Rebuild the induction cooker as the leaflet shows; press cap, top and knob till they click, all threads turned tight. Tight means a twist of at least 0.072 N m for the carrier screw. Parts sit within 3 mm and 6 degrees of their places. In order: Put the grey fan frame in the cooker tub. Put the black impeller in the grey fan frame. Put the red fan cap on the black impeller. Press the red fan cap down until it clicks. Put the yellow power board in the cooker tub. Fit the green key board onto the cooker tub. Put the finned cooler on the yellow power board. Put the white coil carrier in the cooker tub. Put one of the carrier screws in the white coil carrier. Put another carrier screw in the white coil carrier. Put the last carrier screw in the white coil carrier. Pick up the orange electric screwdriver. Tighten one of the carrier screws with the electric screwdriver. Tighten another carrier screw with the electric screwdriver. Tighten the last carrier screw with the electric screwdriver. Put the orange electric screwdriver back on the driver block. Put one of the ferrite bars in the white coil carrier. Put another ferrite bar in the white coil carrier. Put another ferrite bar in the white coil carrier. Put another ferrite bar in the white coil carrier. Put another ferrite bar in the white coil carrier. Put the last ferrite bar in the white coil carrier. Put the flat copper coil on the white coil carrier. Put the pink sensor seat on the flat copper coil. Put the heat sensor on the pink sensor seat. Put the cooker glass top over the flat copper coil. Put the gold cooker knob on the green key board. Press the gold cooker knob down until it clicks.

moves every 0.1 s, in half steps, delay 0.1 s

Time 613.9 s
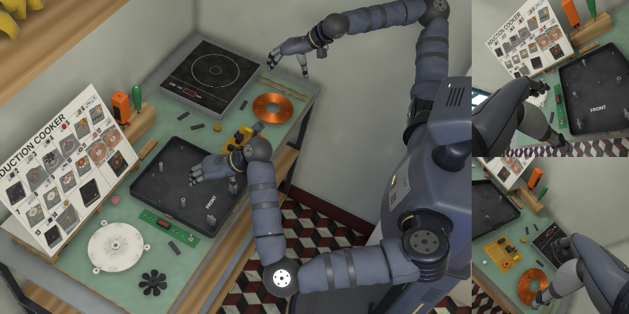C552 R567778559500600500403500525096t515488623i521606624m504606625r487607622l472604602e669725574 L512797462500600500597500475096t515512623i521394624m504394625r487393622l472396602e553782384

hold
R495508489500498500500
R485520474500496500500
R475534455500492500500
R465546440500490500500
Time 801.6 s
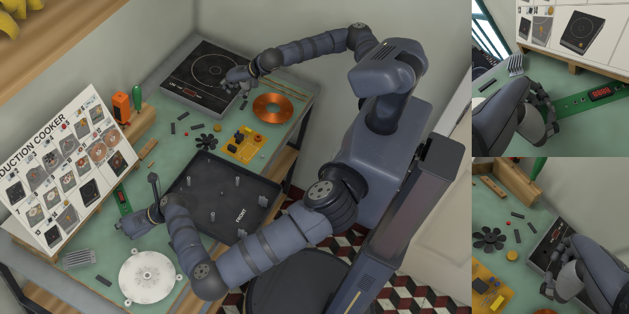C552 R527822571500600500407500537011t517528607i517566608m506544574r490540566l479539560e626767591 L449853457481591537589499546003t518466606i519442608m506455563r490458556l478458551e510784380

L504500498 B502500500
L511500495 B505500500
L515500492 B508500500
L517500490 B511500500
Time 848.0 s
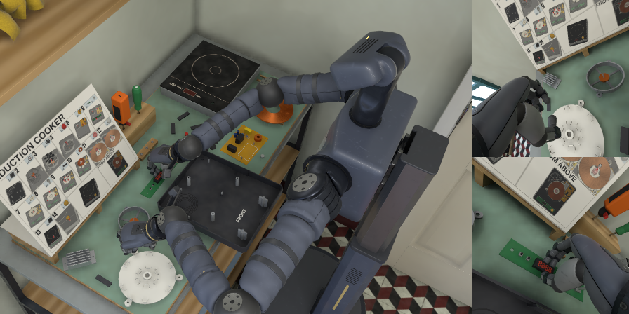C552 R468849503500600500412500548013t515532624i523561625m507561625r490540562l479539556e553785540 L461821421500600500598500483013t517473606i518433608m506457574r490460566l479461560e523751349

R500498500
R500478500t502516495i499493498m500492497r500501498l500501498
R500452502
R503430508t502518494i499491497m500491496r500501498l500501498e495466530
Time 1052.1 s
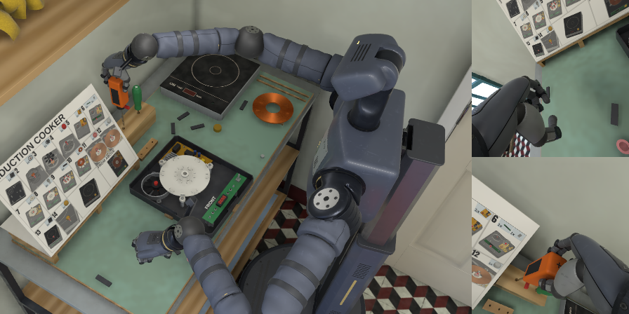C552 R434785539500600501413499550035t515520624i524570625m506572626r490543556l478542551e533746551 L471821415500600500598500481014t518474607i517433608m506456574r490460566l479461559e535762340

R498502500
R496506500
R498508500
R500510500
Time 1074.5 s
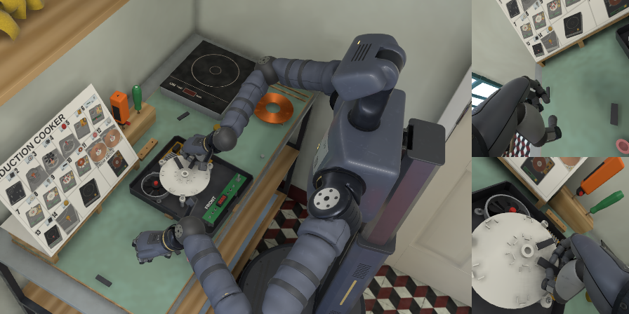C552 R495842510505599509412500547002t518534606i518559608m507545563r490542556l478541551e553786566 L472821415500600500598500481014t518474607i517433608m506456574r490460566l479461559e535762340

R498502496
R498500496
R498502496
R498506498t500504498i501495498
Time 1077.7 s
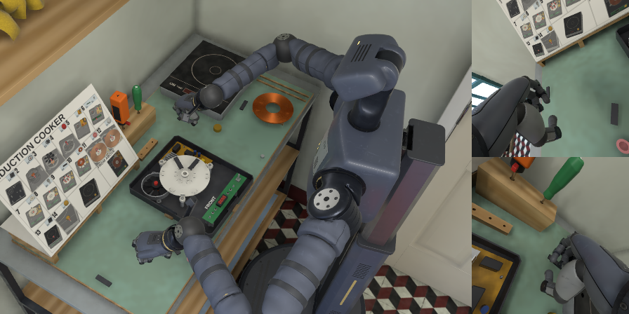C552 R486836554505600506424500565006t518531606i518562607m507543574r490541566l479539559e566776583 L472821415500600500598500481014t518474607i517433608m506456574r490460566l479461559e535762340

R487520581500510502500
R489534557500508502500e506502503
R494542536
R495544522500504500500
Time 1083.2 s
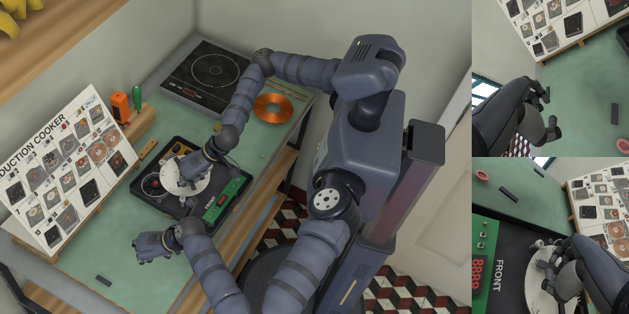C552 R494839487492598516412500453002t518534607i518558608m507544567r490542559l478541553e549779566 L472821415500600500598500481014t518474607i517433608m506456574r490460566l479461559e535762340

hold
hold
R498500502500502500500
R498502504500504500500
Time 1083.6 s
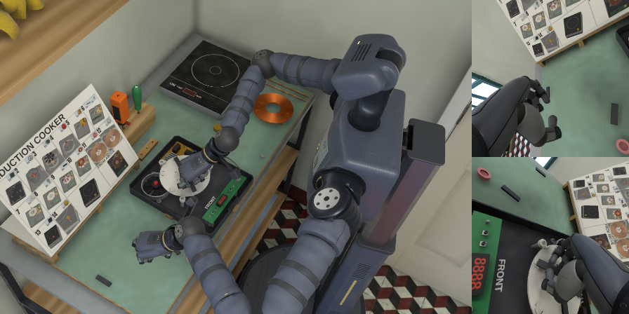C552 R494840487491598515412500453002t518534607i518558608m507544567r490542559l478541553e549779566 L472821415500600500598500481014t518474607i517433608m506456574r490460566l479461559e535762340

R498506502
R500508500
R500506500
R500504498
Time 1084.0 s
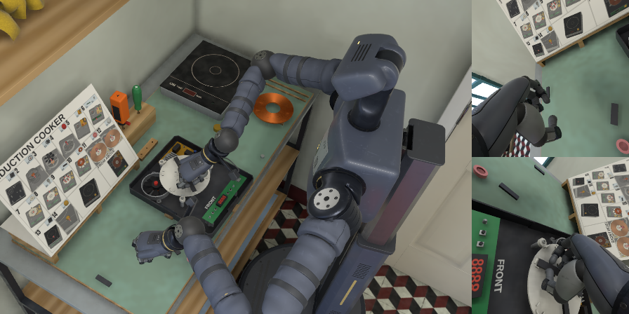C552 R494841488492598516411500454002t518534607i518558608m507544567r490542559l478541553e549780566 L472821415500600500598500481014t518474607i517433608m506456574r490460566l479461559e535762340

R502502496
R505500495
R502502496
R500506498t501502499i501498498
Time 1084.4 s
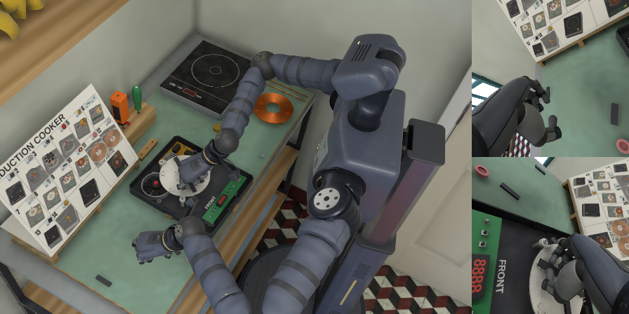C552 R494842487492598516411500454002t517534606i518558608m507544567r490542559l478541553e549781565 L472821415500600500598500481014t518474607i517433608m506456574r490460566l479461559e535762340

R504508500t500501500i500499500
R506508503t500499500i500501500
R508506503t500498500i499502500
R507502505t500497500i499503500
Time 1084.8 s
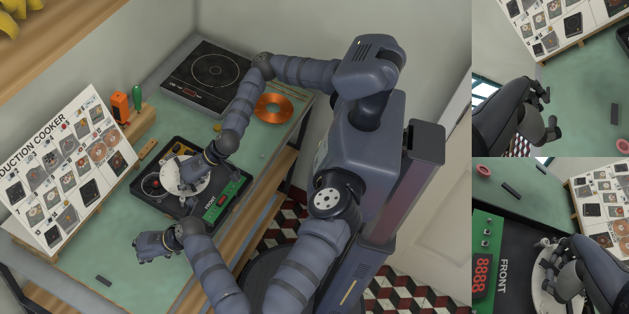C552 R494843487492598516411500454003t517533606i518559608m507544567r490542559l478541553e550781565 L472821415500600500598500481014t518474607i517433608m506456574r490460566l479461559e535762340

R507500505t500498500i500502500
hold
R500500502
R494502499
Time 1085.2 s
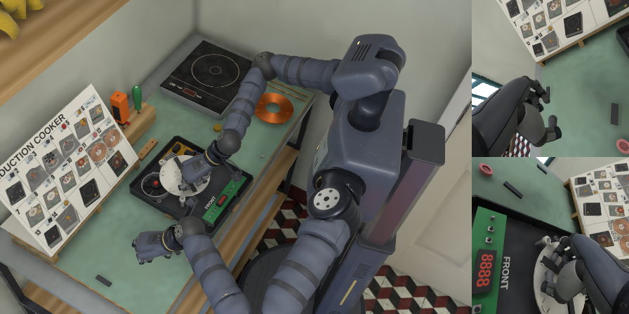C552 R496843488492598516411500454007t517531606i518563609m507544567r490542559l478541553e550781566 L472821415500600500598500481014t518474607i517433608m506456574r490460566l479461559e535762340

R492500497
R494498497i500499500
R496498500
Ri499501500m500500503r500500502l500500502
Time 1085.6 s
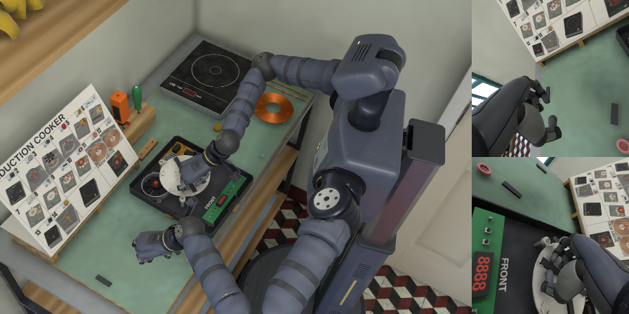C552 R494843487492598516411500454007t517531606i518562608m507544567r490542559l478541553e550781565 L472821415500600500598500481014t518474607i517433608m506456574r490460566l479461559e535762340

Ri500501500m500500505r500498503l500500503
Rm500500505r500498504
R500496500m499500504r500498503
R500476500r500500502l500500502
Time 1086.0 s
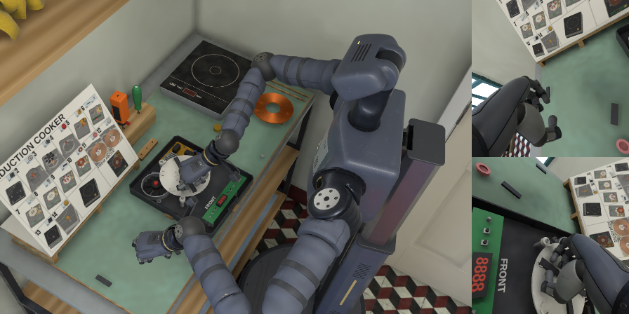C552 R494843487492598516411500454007t517531606i518563608m507544571r490540562l478541556e550781565 L472821415500600500598500481014t518474607i517433608m506456574r490460566l479461559e535762340

R500452500r500500502
R502444500m500500501e489468507
R502450500r500501502l501498502
R500470500
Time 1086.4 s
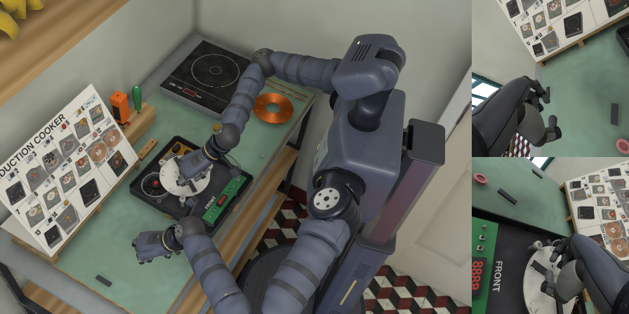C552 R494836487491598516411500454007t517531606i518563608m506544573r490540564l478541558e548777566 L472821415500600500598500481014t518474607i517433608m506456574r490460566l479461559e535762340

Rl501499501
hold
hold
Rt501501500
Rt512506502i499505503m500500505r500500501
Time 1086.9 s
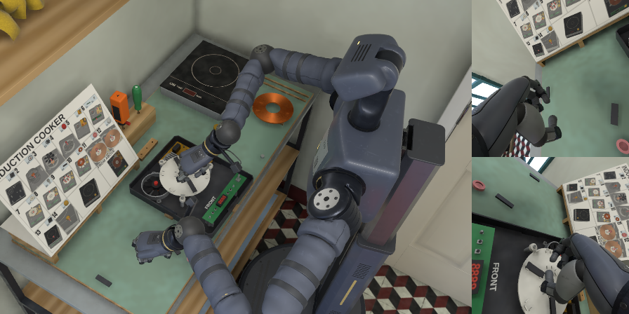C552 R494831487492598516411500454007t517531606i518563608m506543574r490540566l479539559e548775567 L472821415500600500598500481014t518474607i517433608m506456574r490460566l479461559e535762340

Rt534522500i497537510m499511532r499500517l500499504
Rt544539489i504564501m497554551r496526548l496507529
Rt534551475i508566485m498598527r492578545l487539544
Rt507551468i508537483m500595492r493597513l478575524
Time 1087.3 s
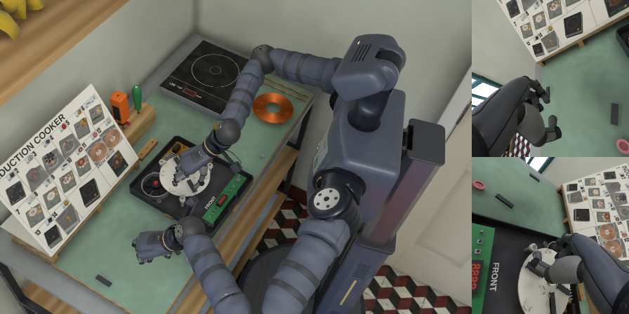C552 R494831487492598516411500454021t560559603i518615616m504576623r488552605l480542580e548775567 L472821415500600500598500481014t518474607i517433608m506456574r490460566l479461559e535762340

Rt490537475i506512491r496573483l484573496
Rt490517488i504506494m501511492r500525487l495533490
Rt493503500i503501500m500494505r501503498l500508494
Rt496492510i502492508m500449521r502472516l501492505
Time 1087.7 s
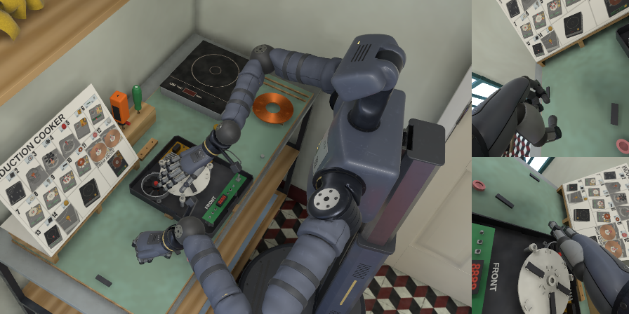C552 R494831487492598516411500454026t558603574i527640600m505649607r482639604l459614594e548775567 L472821415500600500598500481014t518474607i517433608m506456574r490460566l479461559e535762340

Rt491485516i502476518m500404498r505421508l508458511
Rt483480516i501473518m501407456r507405466l517426487
Rt480484510m502447442r505436441l517436458
Rt485493502i500492504r502481451l514471455
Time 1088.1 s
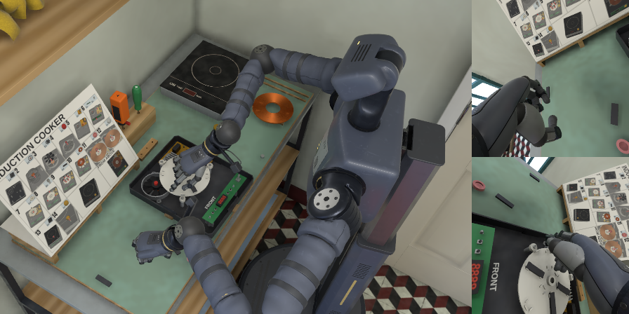C552 R494831487492598516411500454000t543585592i529615619m505543590r489543593l469549594e548775567 L472821415500600500598500481014t518474607i517433608m506456574r490460566l479461559e535762340

Rt494497501i500497501m500499489
Rt499497501m500501494
R504500504500502500500m500501495r500500498l500500497
R514500522502508500500
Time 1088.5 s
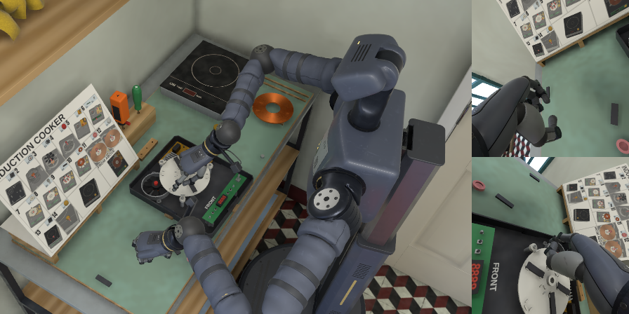C552 R494831487492598516411500454000t533580594i528610621m506540566r490537560l478536558e548775567 L472821415500600500598500481014t518474607i517433608m506456574r490460566l479461559e535762340

R529500542504516500500
R545500566506524499500t499500500l500501499
R557500583506530499500t499500500e547496548
R562500592508534499500l500501499e553492550
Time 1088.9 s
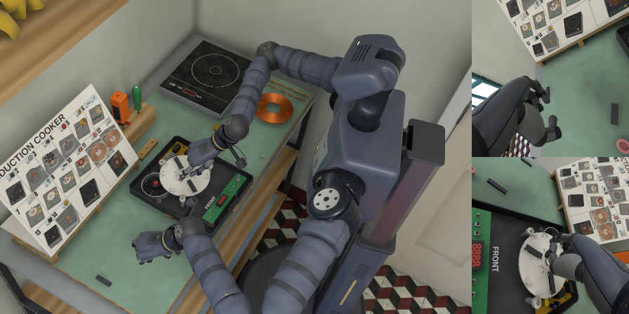C552 R501831498494598520406501467000t533578595i528610621m506540564r490537559l478537556e553776572 L472821415500600500598500481014t518474607i517433608m506456574r490460566l479461559e535762340

R562500594508536499500e555494545
R562502592508536499500e559494545
R562502592508534497500
R562500592510534497500
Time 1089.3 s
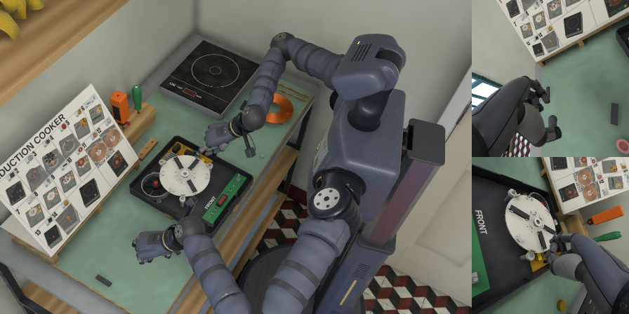C552 R515831518500597525400502492000t532578595i528610621m506540564r490537559l478537555e565774583 L472821415500600500598500481014t518474607i517433608m506456574r490460566l479461559e535762340

R562500594510536499500
R562502594508536499500
R560500594508534499500e572474535
R562500592508534497500
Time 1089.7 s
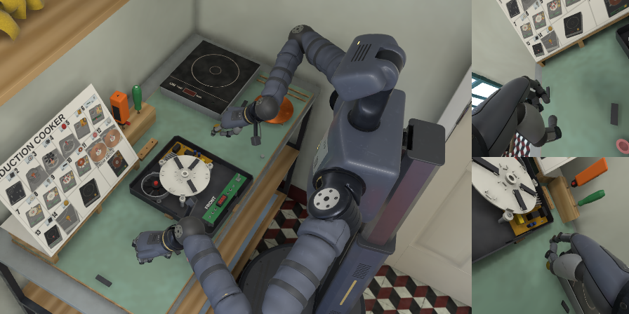C552 R528831538508595530402503518000t532578595i528610621m506540564r490537559l478537555e580772591 L472821415500600500598500481014t518474607i517433608m506456574r490460566l479461559e535762340

R560500592508534497500
R560502592508534497500
R560502592510534499500
R558510587510532499500
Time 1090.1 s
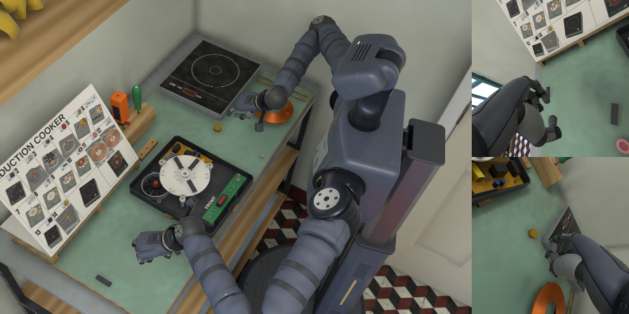C552 R541831558517593532409502542000t532578595i528610621m506540564r490537559l478537555e597766597 L472821415500600500598500481014t518474607i517433608m506456574r490460566l479461559e535762340

R551518578508530499500
R536532557504522498500
R520542533502512498500
R508546515502506500500
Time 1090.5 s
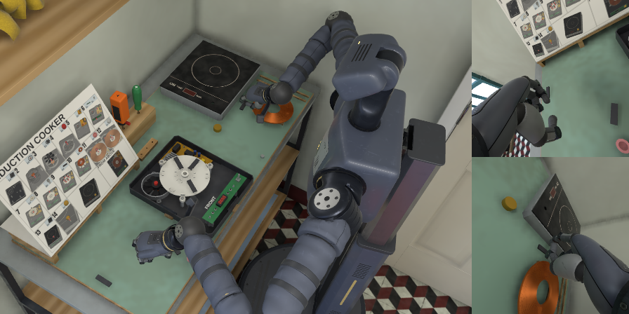C552 R551836573524592532419500558000t532578595i528610621m506540564r490537559l478537555e609762599 L472821415500600500598500481014t518474607i517433608m506456574r490460566l479461559e535762340

R504542504
R502526500
hold
hold
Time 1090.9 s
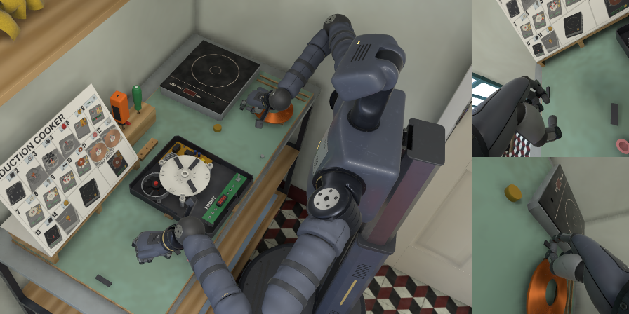C552 R551843574524591533420500560000t532578595i528610621m506540564r490537559l478537555e609765598 L472821415500600500598500481014t518474607i517433608m506456574r490460566l479461559e535762340

hold
R501506510
R502514520
R503518525
R503516523e504492500
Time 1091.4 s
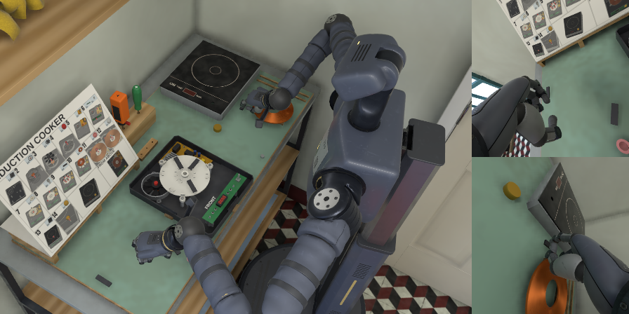C552 R551845576524591533420500560000t532578595i528610621m506540564r490537559l478537555e610764598 L472821415500600500598500481014t518474607i517433608m506456574r490460566l479461559e535762340

R502516514
R499516508
R500516504
R500514502
